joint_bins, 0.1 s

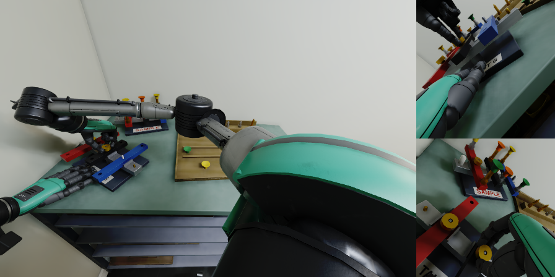R joints 93 28 -84 79 51 -110 113, 600 -196 953, 0 -1 -100, 34 -94 1, 18, tips 13 30 124, 24 61 124, 6 66 125, -10 43 55, -22 42 51. L joints 70 28 -78 80 97 -31 -40, 567 -58 838, 15 -32 -93, -31 88 -36, 20, tips 55 -104 74, 26 -134 107, 5 -143 112, -18 -145 98, -40 -121 88. Torso joints 236. Base. Head -55 31. Camera 109 -73 1303, 41 -70 -58, -81 -57 11

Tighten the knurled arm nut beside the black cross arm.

128 128 128 128 128 128 128 51 128 127 128 128 129 128 128 128 128 128 128 128 128 128 128 128 128 128 128 128 128 128 14 128 128 128 128 126 127 128 127 127 128 128 128 128 128 128 128 128 128 128 128 128
